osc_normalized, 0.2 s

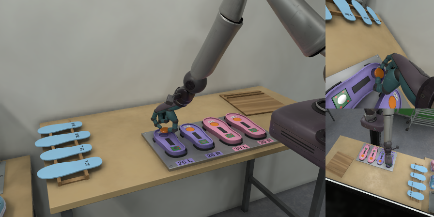R 452 358 41, 0 -1 -100, 86 51 0, 17, tips 17 24 107, 17 68 109, 7 44 64, -10 42 58, -22 41 52. Base. Camera -457 739 555, 85 -35 -40, -38 -92 -1

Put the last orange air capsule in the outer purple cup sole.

[0.004, 0.005, -0.027, 0.000, 0.000, 0.000, 0.95, 0.000, 0.000, 0.000, 0.000, 0.000, 0.000, 0.000, 0.000, 0.000, 0.000, 0.000, 0.000, 0.000, 0.000, 0.000, 0.000, 0.000, 0.000]
